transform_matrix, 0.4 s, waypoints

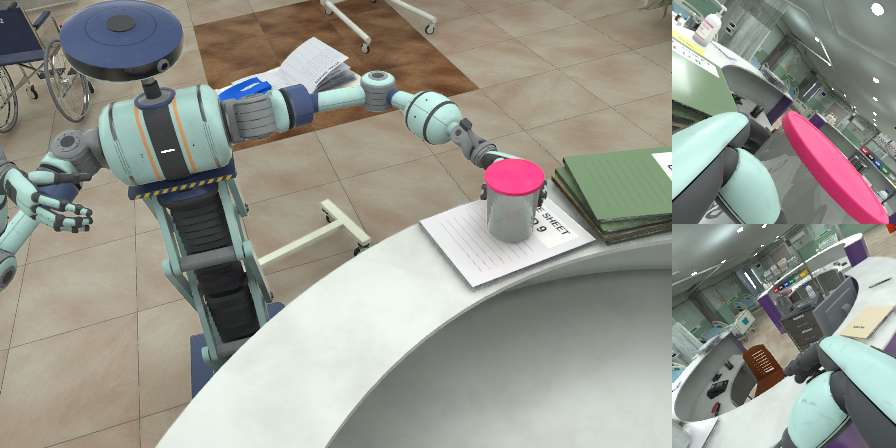R 470 -103 1420, -11 90 -41, 99 10 -4, 96, tips 15 -12 123, 21 106 124, 4 106 125, -13 107 122. L 497 736 1205, 91 -36 -21, -38 -93 -5, 96, tips 15 16 121, 21 -104 125, 4 -99 126, -13 -98 122. Camera 1394 244 2011, -76 8 -65, 21 97 -12
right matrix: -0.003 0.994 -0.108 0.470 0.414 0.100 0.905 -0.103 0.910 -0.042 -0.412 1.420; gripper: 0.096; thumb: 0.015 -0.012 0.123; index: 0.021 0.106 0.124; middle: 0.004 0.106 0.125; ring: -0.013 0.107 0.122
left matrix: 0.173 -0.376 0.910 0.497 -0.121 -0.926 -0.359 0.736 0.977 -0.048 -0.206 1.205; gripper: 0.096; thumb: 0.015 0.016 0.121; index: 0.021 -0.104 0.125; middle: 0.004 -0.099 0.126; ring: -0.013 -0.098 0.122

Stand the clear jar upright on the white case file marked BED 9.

right matrix: -0.005 0.994 -0.108 0.470 0.413 0.100 0.905 -0.103 0.911 -0.040 -0.412 1.418
left matrix: 0.174 -0.376 0.910 0.497 -0.121 -0.925 -0.359 0.735 0.977 -0.048 -0.206 1.204; gripper: 0.087; thumb: 0.013 -0.004 0.124; index: 0.021 -0.084 0.129; middle: 0.004 -0.084 0.125; ring: -0.013 -0.093 0.122
